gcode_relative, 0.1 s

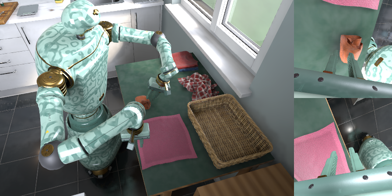R 501 -294 99, 0 -1 -100, -91 -42 0, 30. L 463 31 57, -41 -17 -90, -82 -36 44, 24. Base. Camera 689 -684 840, -23 65 -72, 95 31 -2

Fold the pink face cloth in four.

T1 G91 G1 X3.3 Y2.6 Z-1.1 A0.1 B-0.1 C0.9 S30.0
T2 G91 G1 X-1.1 Y-8.3 Z9.9 A1.4 B-2.7 C0.4 S28.0
